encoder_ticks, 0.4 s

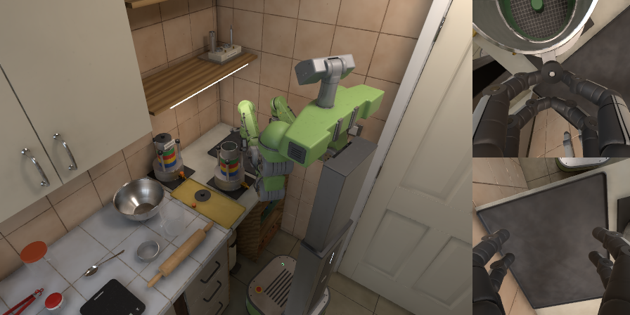R joints 15 -28 89 56 111 158 11, 445 -296 190, 0 0 -100, 8 100 0, 105, tips 19 -61 146, 18 61 146, -18 61 147, -18 -61 147. L joints -35 7 83 20 123 144 -56, 483 -82 232, -1 0 -100, 83 -56 -1, 18, tips 19 18 146, 18 -16 145, -18 -5 141, -18 5 141. Torso joints 842. Base. Camera -390 875 1221, 54 -55 -63, -71 -71 0
2216,1730,3056,2683,3310,3845,2171,105,19,-61,146,18,61,146,-18,61,147,-18,-61,147,1655,2133,2996,2275,3452,3686,1407,18,19,18,146,18,-16,145,-18,-5,141,-18,5,141,842,0,0,2048

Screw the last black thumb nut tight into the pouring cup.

2212,1736,3053,2680,3309,3845,2174,106,18,-61,146,18,61,147,-18,61,147,-18,-62,147,1662,2114,3043,2231,3470,3658,1210,1,19,-11,130,18,22,123,-18,20,125,-18,-20,125,842,0,0,2048
